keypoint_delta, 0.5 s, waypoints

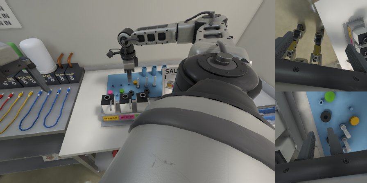R -44 388 482, 0 100 -1, -13 1 99, 27. L -272 206 162, 0 100 0, 49 0 87, 110. Base. Head -61 46. Camera 540, 0 72 70, 100 0 0

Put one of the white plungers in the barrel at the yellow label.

R547537576501501500501500500 L500500500
